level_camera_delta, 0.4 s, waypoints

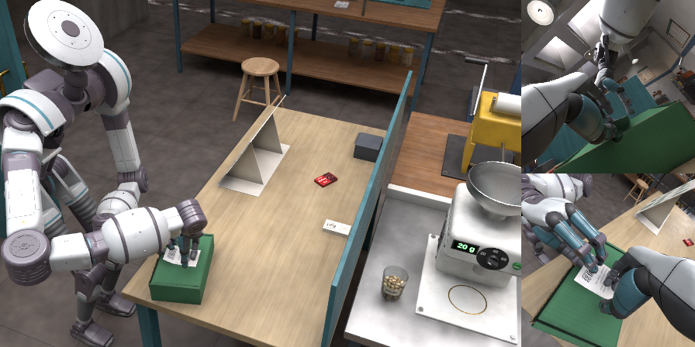R -204 1251 1198, -9 97 -23, 10 23 97, 29, tips 22 33 153, 30 82 154, 6 82 154. L -271 1242 1236, 85 47 -26, -45 88 13, 23, tips 22 -35 153, 30 -78 154, 6 -78 154. Base. Camera 2135, 2 60 80, 100 -3 0

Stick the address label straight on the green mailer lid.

R500506498499501500507t500500500i500509502m499506503 L461495504500500500503t499504501i500500500m500500500 B500500500
